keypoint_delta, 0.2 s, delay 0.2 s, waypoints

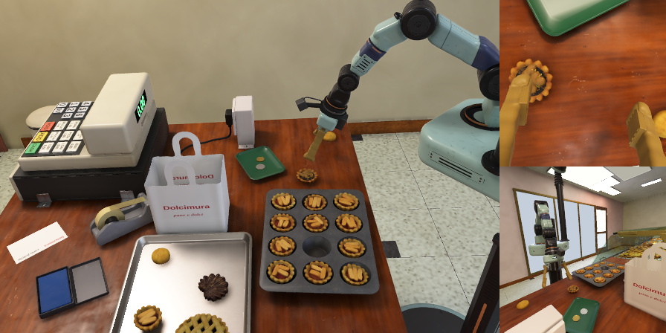R 133 723 1038, -34 93 12, 32 0 95, 100. Camera 795, -4 60 80, 100 6 0

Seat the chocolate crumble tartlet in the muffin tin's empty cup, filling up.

R490500432
